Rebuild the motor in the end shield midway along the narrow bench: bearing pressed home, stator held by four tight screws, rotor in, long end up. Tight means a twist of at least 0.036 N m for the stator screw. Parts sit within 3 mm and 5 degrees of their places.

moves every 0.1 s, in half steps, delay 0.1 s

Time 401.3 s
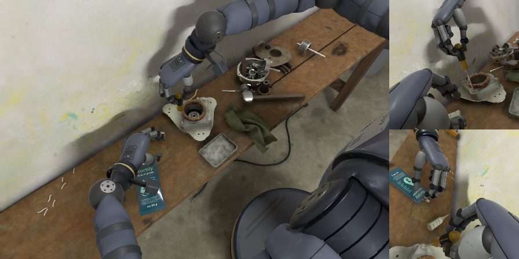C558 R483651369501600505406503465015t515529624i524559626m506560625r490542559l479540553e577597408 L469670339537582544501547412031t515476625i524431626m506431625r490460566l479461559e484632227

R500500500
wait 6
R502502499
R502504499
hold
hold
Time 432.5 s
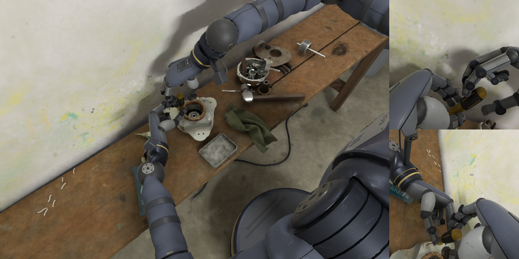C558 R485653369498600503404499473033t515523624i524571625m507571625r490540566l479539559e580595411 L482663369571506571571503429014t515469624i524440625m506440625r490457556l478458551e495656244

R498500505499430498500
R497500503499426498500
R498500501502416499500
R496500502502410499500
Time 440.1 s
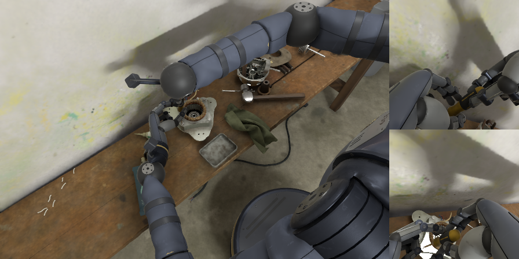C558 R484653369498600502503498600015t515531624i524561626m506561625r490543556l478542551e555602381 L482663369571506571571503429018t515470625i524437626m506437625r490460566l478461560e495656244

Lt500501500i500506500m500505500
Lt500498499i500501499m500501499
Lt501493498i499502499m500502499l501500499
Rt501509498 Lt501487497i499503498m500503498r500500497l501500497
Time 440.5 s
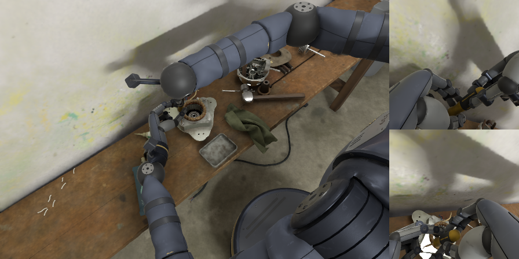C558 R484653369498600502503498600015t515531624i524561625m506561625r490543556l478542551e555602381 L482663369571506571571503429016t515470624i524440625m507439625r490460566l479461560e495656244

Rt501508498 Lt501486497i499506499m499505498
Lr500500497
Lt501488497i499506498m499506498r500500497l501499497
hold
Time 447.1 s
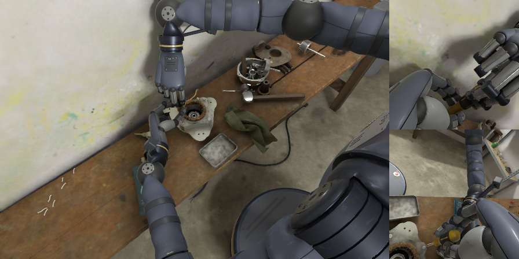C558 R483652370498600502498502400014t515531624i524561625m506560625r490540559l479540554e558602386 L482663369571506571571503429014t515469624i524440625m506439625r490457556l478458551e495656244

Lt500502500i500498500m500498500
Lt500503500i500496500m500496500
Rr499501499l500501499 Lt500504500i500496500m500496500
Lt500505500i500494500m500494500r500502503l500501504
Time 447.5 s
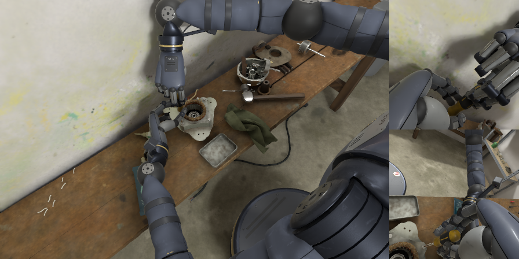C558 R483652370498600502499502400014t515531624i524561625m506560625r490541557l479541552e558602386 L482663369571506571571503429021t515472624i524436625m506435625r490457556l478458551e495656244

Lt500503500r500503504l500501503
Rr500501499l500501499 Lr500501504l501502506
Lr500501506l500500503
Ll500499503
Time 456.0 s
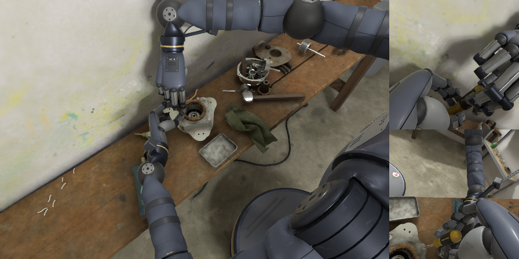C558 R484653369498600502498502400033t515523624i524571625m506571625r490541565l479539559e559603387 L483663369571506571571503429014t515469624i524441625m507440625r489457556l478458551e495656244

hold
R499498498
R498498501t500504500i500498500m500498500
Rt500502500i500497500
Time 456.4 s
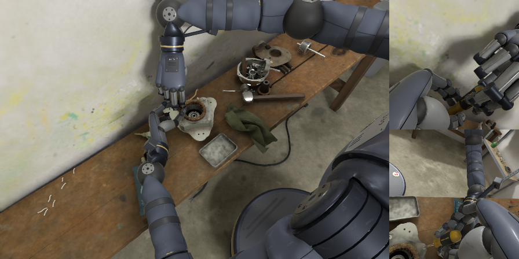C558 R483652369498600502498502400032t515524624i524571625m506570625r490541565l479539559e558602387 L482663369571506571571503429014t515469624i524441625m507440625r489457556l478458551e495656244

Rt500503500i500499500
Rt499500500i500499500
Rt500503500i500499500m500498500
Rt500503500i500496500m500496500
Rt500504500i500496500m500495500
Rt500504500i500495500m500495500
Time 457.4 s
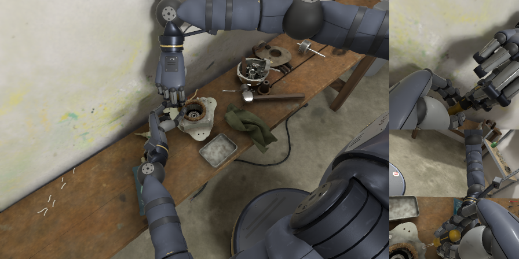C558 R483652369498600502498502400017t515530625i524561626m506562626r490541565l479539559e558602387 L482663369571506571571503429014t515469624i524440625m507440625r489457556l478458551e495656244

R500500500t501507498i499498499m500497498r500500499l500501499
Rt501512497i499497499m500496498r500500497l501500497
Rt501509498m500497499l501501497
Rt500507498r500500497
Rm500496499r500500497l500500498
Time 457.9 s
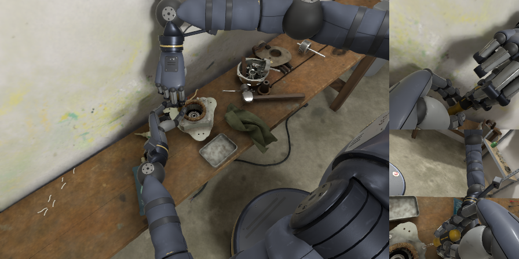C558 R483652369498600502498502400015t515532624i524562626m506562625r490541563l479540556e558602387 L482663369571506571571503429014t515469624i524441625m507440625r489457556l478458551e495656244

Rl500500498
Rr500500497l500500498
hold
Rr500501497l500501498 Lt501491498i499504499m499504498
Lt500497499i500501499m500502499
Lt500501500i500499500m500499500
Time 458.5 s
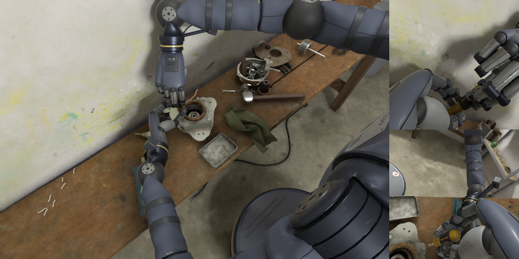C558 R483652369498600502498502400015t515531624i524561626m506561625r490541558l479541553e558602387 L482663369571506571571503429015t515470624i525440625m506440625r489457556l478458551e495656244

Rr499501499l500501499 Lt500502500i500498500m500498500
Lt500503500i500497500m500496500
Lt500504500i500496500m500496500
Lt500505500i500493500m500493500r500502504l501502503
Lt500502500m500495500r500501503l500501503
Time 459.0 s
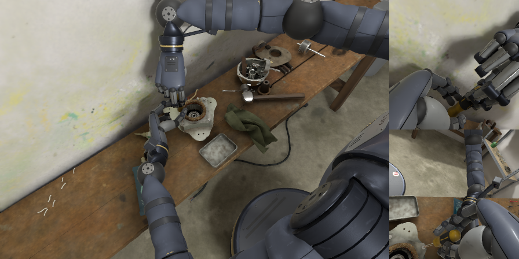C558 R483652369498600502498502400015t515531624i524561626m506561625r490542557l478541552e558602387 L482663369571506571571503429025t515475624i525435625m506434625r490457556l478458552e495656244

Li499496500r500502507l500501504
Lr500500504
Ll501502504
Lr500500502
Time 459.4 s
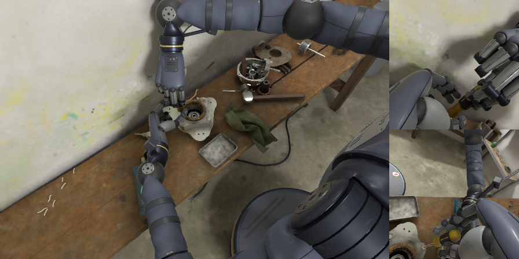C558 R483652369498600502498502400015t515531624i524561626m506561625r490542557l478541552e558602387 L482663369571506571571503429029t515475624i524431625m506431625r490459562l478460556e495656244

Lr500500502l501501503
R502500499 Lr500500502
R504500498500504500500 Lr500500502
R503500501501532502500
R502500504501564502500e565510581 Lr500501501
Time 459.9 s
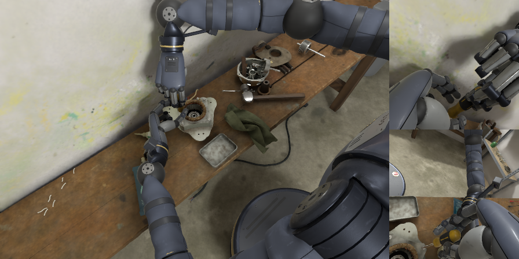C558 R483653369498600502494502400015t515531624i524561626m506561625r490542557l478541552e561603391 L482663369571506571571503429029t515475624i524431625m506431625r490459565l479461559e495656244

R505500507499582503500
R506502504497590503500t501509498i499496498r500501499l500500499e570486577
R504502500495592504500t501510497m500495498
R504502498497584503500t502511497i499496498e544452542
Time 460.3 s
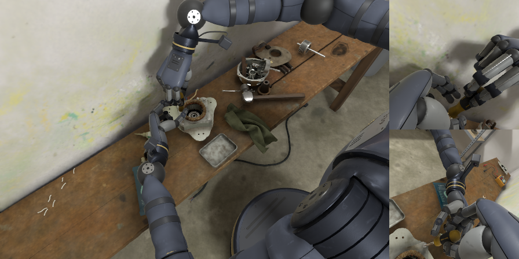C558 R484653370498600503438502421015t515531624i524561625m506561625r490543557l478541551e576601407 L483663369571506571571503429029t515475624i524431625m506431625r490460566l479461559e495656244

R503502497496574502500
R503502497496570502500
R503502497498570501500m499495498e506474504
R503502497498570501500e501514502
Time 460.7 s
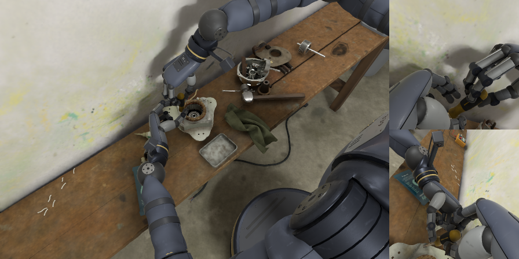C558 R485653370498600503406499466014t515532624i523561625m507561625r490543556l478541551e579591410 L482663369571506571571503429029t515475624i524431625m506431625r490460566l479461559e495656244

R499502498499572503500e494546496 Le501498502
R499502498499584503500e477548482
R498502496499600503500
R496500495499608503500
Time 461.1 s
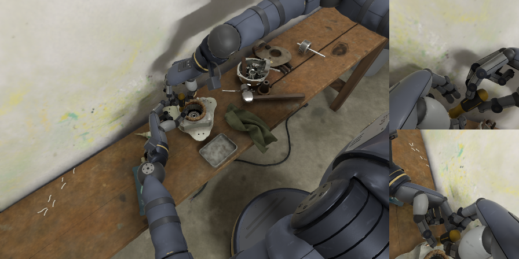C558 R485653369498600502403498523014t515532624i523561625m506561625r490543556l478541551e575599407 L483663369571506571571503429029t515475624i524431625m506431625r490460566l479461559e495656244

R496500495498608501500
R497502497498608501500e430510423
R497502499498610501500e431502414
R499500498498610501500
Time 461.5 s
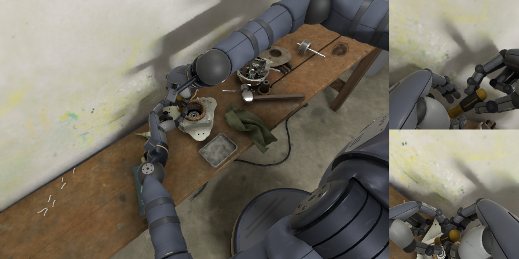C558 R484653368497600502448497586014t515532624i523561625m506561625r490543556l478541551e562601392 L482663369571506571571503429029t515475624i524431625m506431625r490460566l479461559e495656244

R498500496500604500500e445506406
R500500500500568500500
R502500506499528498500
R503500507499506498500
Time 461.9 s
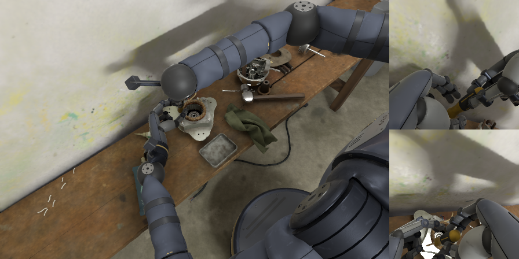C558 R483653369497600503506498600014t515532624i523561625m506561625r490543556l478541551e554602380 L482663369571506571571503429029t515475624i524431625m506431625r490460566l479461559e495656244

hold
hold
hold
Lt500495500i500505500m500505500
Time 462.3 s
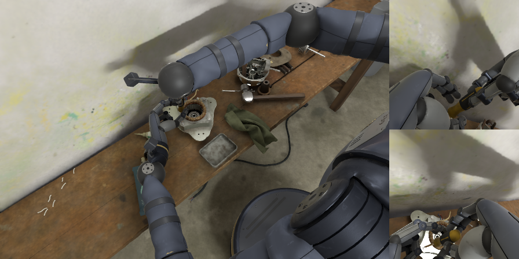C558 R484653369498600502507498600014t515532624i523561625m506561625r490543556l478541551e554602379 L482663369571506571571503429029t515475624i524431625m506431625r490460566l479461559e495656244

hold
Li500505500m500505500
Rt500510497 Lt500496500i500505500m500505500
Lt500496500i500505500m500505500
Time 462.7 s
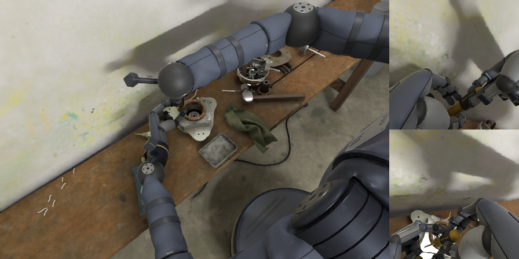C558 R484653369498600502507498600014t515532624i523561625m506561625r490543556l478541551e554602379 L482663369571506571571503429019t515471624i524436625m506436625r490460566l479461559e495656244

Lt500501500i500505500m500505500
Li500506500m500501500
Lt500495499i500502499m500502499
Lt501489497i499502498m500503498r500500498l500500498
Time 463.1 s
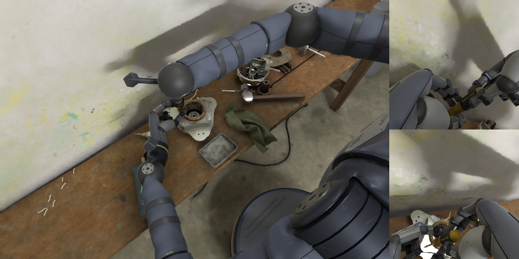C558 R484653369498600502507498600014t514532624i523561625m506561625r490543556l478541551e554602379 L482663369570506571571503429016t515472625i524441626m507440626r490460566l479461559e495656244

Lt501485496i499504498m499505497r500500497l501500497
hold
Lt501488497r500500497l501499497
Lr500500497
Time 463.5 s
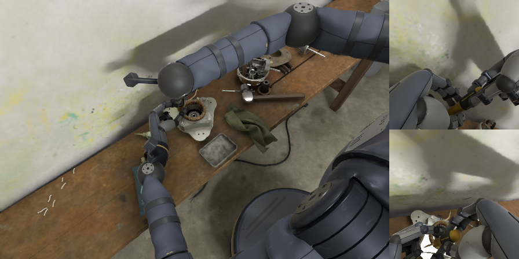C558 R484653369498600502507498600014t514532624i523561625m506561625r490543556l478541551e554602379 L483663369571506571571503429014t515469624i524440626m506440625r490460563l479461556e495656244

Ll500500498
Lr500499497l500500498
Rt501506499i500497500m500497499
Rt500501500i500499500m500499500 Li499506498r500499497l500499498
Rt500499500i500501500m500501500
Rt500497500i500503500m500503500
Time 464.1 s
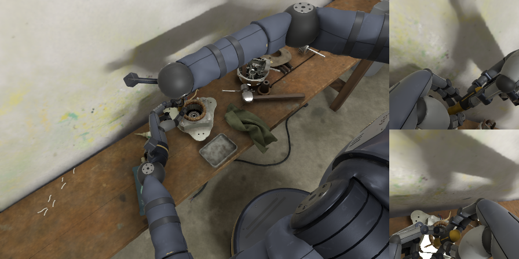C558 R484653369498600502507498600017t515530624i524562625m506562625r490543556l478541551e554602379 L483663369571506571571503429014t515469624i524440625m506440625r490459558l478459552e495656244

Rt500496500i500504500m500504500 Lm500505498r500499498l500499499
Rt500493500i500507500m500508500r500499502l500499501
Rr500497503l500499504
Ri500504500r500498507l500499503
Ri500502500l501499505
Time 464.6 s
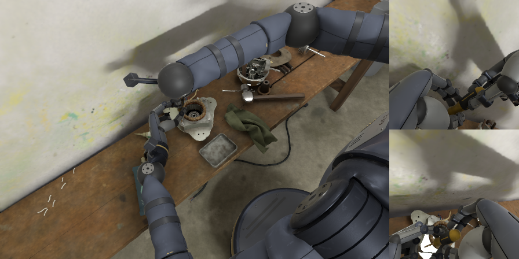C558 R484653369498600502507498600031t514524624i524569625m506570625r490541559l478540553e554602379 L482663369571506571571503429014t515469624i524440625m506440625r490458556l478458551e495656244

Rr500499504l501500503
Rm501500500r500500502l500500503
Rr500500502l500500502
R500500500500480500500r500500502
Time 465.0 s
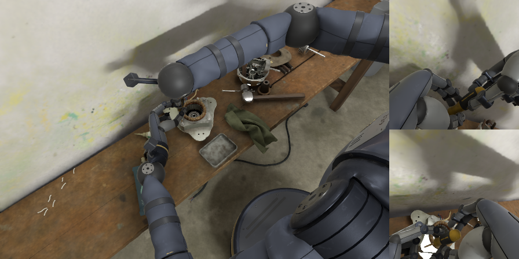C558 R484653369498600502507498600032t514523624i524570625m506570625r490540564l478540557e554602379 L482663369571506571571503429014t515469624i524440625m506440625r490458556l478458551e495656244

R501500497502438499500l501500501
R503500497501406497500r500500501l501500501e547484580
R506500498501394497500
R506498499501392497500l500499501e566510583
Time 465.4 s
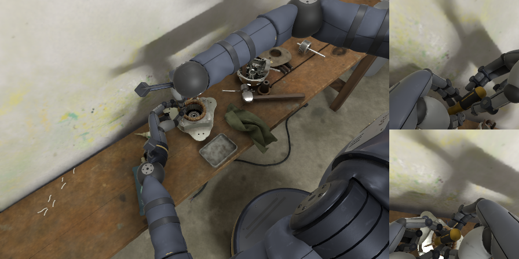C558 R484653369499600502459497591032t514523624i524571625m507570625r490540566l479540559e563599394 L482663369571506571571503429014t515469624i524440625m506440625r490458556l478458551e495655244

R504500500501392497500
R503500501501394497500
R502500504501396497500e560494555
R502498504500400500500
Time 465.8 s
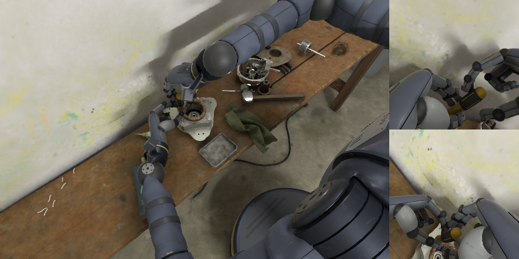C558 R485653369499600503406498535032t514523624i524571625m507570625r490540566l478539560e576601407 L482663369571506571571503429014t515469624i524440625m506440625r490458556l478458551e495656244

R500498504500408500500
R498498505499416498500
R497498503499422498500
R497498503499424498500
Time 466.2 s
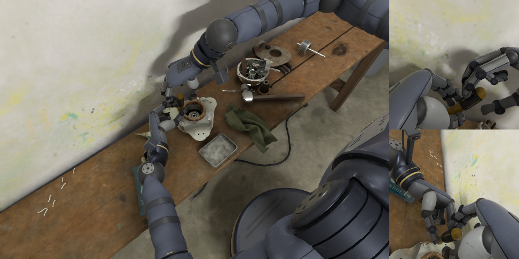C558 R485653370499600503405500469032t514523624i524571625m507570625r490540566l478539560e580602411 L483663369571506571571503429014t515469624i524440625m506440625r490458556l478458551e495656244

R496500502499422498500
R496500502500416500500
R496500502502410499500
R498500501501410497500e435492439
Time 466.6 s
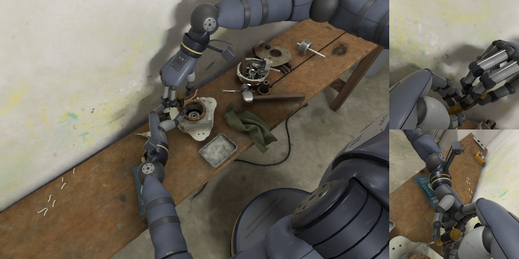C558 R484653370498600502438501421032t514523624i524571625m507570625r490540566l478539560e573607404 L483663369571506571571503429014t515469624i524440625m506440625r490458556l478458551e495656244

R498500501501416497500e431472430
R496500502502422499500
R498500496502446499500
R499500492502476499500
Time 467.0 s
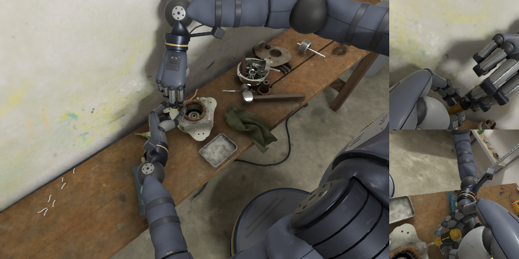C558 R484653370498600501493501400032t514523624i524571625m507570625r490540566l478539560e559603388 L482663369571506571571503429014t515469624i524440625m506440625r490458556l478458551e495656244

R501500497
hold
hold
hold
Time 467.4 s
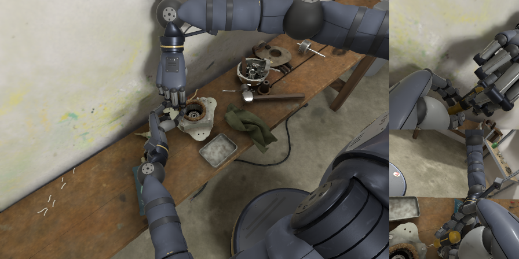C558 R484653369498600502498502400032t514523624i524571625m507570625r490540566l478539560e559603387 L483663369571506571571503429014t515469624i524440625m506440625r490458556l478458551e495656244

Rt501501500i500499500m500498500
Rt501504500i500496500m500495500
hold
Rt500504500i500496500m500495500
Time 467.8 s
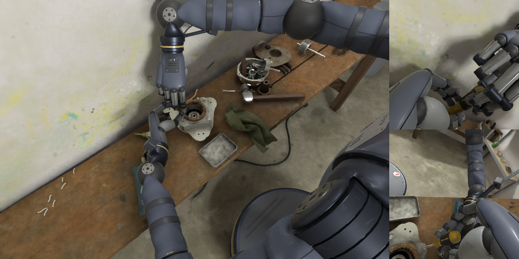C558 R484653369498600502498502400028t515525624i524568625m507567625r490540566l478539560e559603387 L482663369571506571571503429014t515469624i524440625m506440625r490458556l478458551e495656244

Rt500503500i500496500m500495500
Rt500503500i500496500m500495500
Rt500503500i500496500m500495500
Rt500499500i500496500m500495500
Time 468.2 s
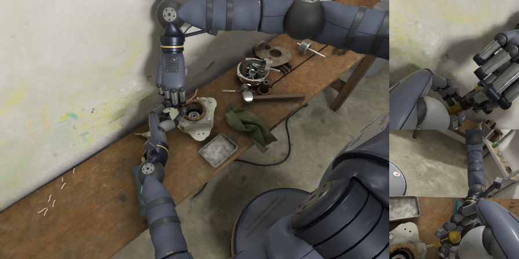C558 R484653369498600503498503400019t515528624i524563625m507562625r490540566l478539560e559603387 L482663369571506571571503429014t515469624i524440625m506440625r490458556l478458551e495656244

Ri500496500m499500500
Ri500496500
Ri500495500m500501499
R500500500i500497500
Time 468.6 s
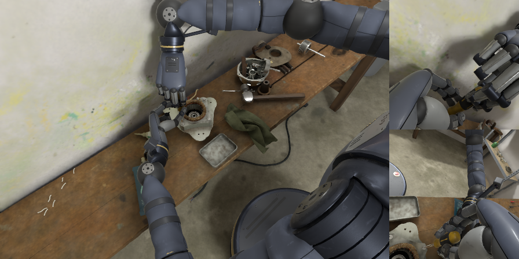C558 R484653369498600502498502400018t515527624i524559625m506561626r490540566l478539560e559603387 L482663369571506571571503429014t515469624i524440625m506440625r490458556l478458551e495656244

Rt500505499i499499499m500497499
Rt500506499i499499499r500500497l501501498 Lt500490497m500504499r500499500
Rm500497499 Lt500496499i499503499m500502499
Rt500506499i500497499m500497499r500500497l501500497 Lt500501500i500499500m500499500r500501500
Rt500507499i499496499m500496499r500500497l500500498 Lt500502500i500498500m500498500r500501500
Rl500500498 Lt500503500i500497500m500497500
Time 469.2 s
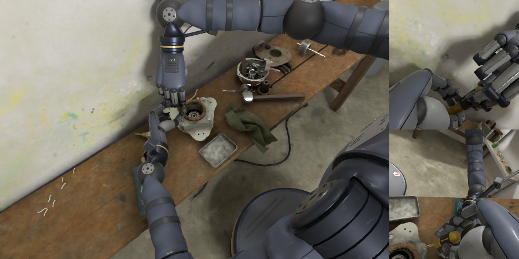C558 R484653369498600503498502400016t515529624i524559625m506560625r490540563l479539557e559603387 L482663369571506571571503429016t515470624i524439626m506439625r490458556l478458551e495656244

Rr500500497l501501498 Lt500504500i500496500m500496500
Rt500508498i500496498m500495498r500500497l501501498 Lt500505500i500493500m500494500r500501502l500501502
Rl500501498 Lt500503500r500501506l500501503
Ll501503504
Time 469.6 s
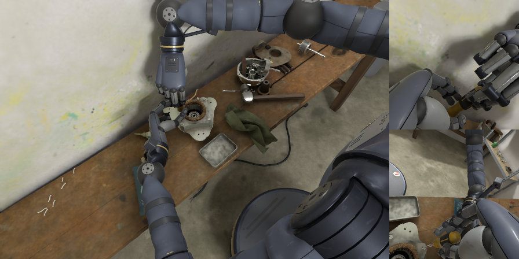C558 R484653369498600503498503400015t515529624i524558625m506560625r490540560l479540554e559603387 L482663369571506571571503429026t515475624i524433626m506433625r490459557l478459552e495656244

Ri499496499r500501498l500500498 Li500499500l501501505
Lr500500502
Lr500500502l500499503
Lr500500502l500500502
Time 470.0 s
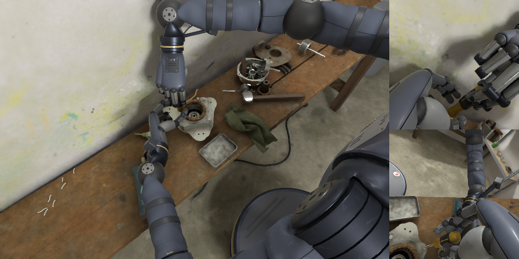C558 R484653369498600503498503400015t515529624i524558625m507560625r490541557l479541552e559603387 L482663369571506571571503429029t515475624i524431626m506431625r490459563l479460558e495656244

Rt501508498i499497499r500501499l500501499 Lr500500502
Lr500500502
R501500502500524500500
R501500502499556503500e554512575
R502502506497574503500t501509498i500496499r499501499
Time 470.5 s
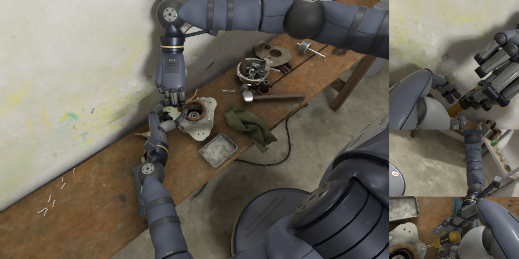C558 R483653369499600503486503401015t515529624i523558625m507560625r490542557l478542551e564604394 L482663369571506571571503429029t515475624i524431626m506431625r490459566l478461559e495656244

R504500505497582503500t501510498m499494498e570496577
R503502503499588503500t501512497i499495499e565474566
R504502500499586503500r500501500
R504502498497580503500
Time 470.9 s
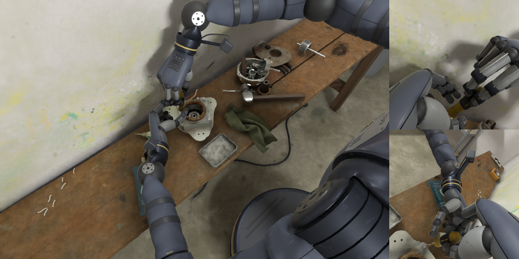C558 R484653370499600503432502427014t515529624i524558625m506559625r490542556l478542551e577600408 L482663369571506571571503429029t515475624i524431626m506431625r490459566l478461559e495656244

R504502498497574503500m500494497
R504502498496572502500e511470511
R503502497498572501500e503502503 Le503500501
R500502496498574501500e496540495
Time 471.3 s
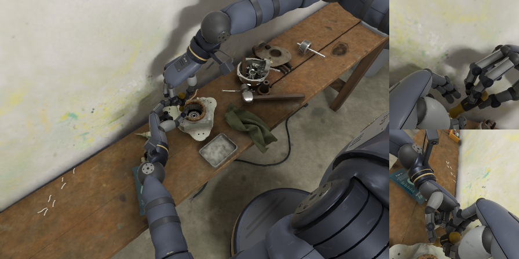C558 R485653369498600502404499473014t515529624i524558625m506559625r490543556l478542551e580595411 L482663369571506571571503429029t515475624i524431626m506431625r490459566l478461559e495656244

R498502496499580503500e486548487
R499502498499594503500
R498502496498604501500
R496502495498610501500
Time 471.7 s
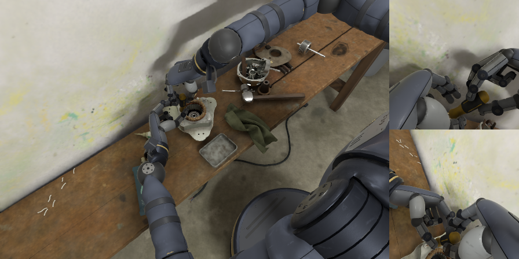C558 R485653369498600502407497535014t515529624i524557625m506559625r490543556l478542551e574601405 L483663369571506571571503429029t515475624i524431626m506431625r490459566l478461559e495656244

R497502497498612501500e429506426
R497502497498612501500e429502415
R497502497500612500500e431500405
R498502496500614500500t506511497
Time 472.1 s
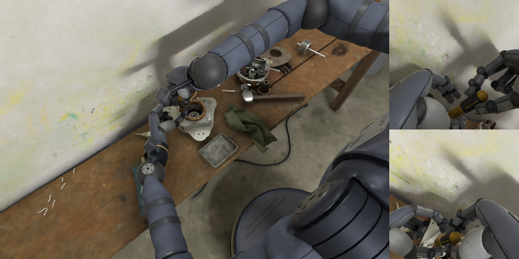C558 R484653368497600502461497592014t512530624i523557625m506560625r490543556l478542551e559602389 L482663369571506571571503429029t515476624i524431626m506431625r490459566l478461559e495656244

R499502498499598498500e452502408
R502502504497558499500
R503500507i499497499
R505500507499504498500t506508498i500498499m500495498
